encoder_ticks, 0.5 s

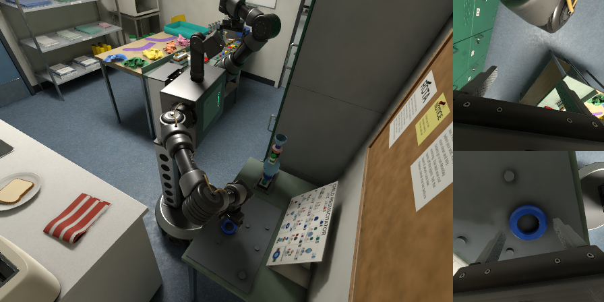R joints 90 50 -125 120 -59 -16 84, 393 -345 792, 0 0 -100, -94 34 0, 89. L joints 140 -11 16 126 83 81 -161, 75 380 1362, -6 14 -99, -99 -12 4, 110. Torso joints 729. Base. Camera 484 -893 1807, -19 69 -69, 93 35 9
3077,2621,627,3410,1378,1868,3009,89,3641,1926,2229,3486,2988,2969,212,110,729,0,0,2048

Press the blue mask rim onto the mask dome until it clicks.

3049,2615,626,3386,1397,1854,2990,89,3641,1925,2229,3486,2989,2969,212,110,729,0,0,2048
